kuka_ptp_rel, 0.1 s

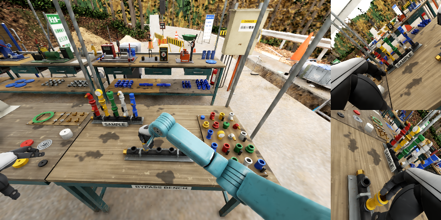R joints 45 5 -46 87 24 -75 15, 522 24 116, 1 0 -100, 82 58 1, 37, tips 16 21 124, 24 73 125, 6 73 125. L joints 102 111 -110 139 46 -38 41, 373 389 229, 26 -2 -97, -96 10 -26, 96, tips 15 12 123, 21 -106 124, 4 -106 125. Torso joints 366. Base. Head -8 38. Camera 134 -13 620, 78 -11 -61, -14 -99 0

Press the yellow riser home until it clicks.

R: PTP_REL {A1 -0.33, A2 0.12, A3 -0.06, A4 -0.36, A5 -0.07, A6 0.66, A7 -0.18}
L: PTP_REL {A1 0.05, A2 -0.15, A3 -0.02, A4 -0.02, A5 -0.06, A6 -0.10, A7 0.12}
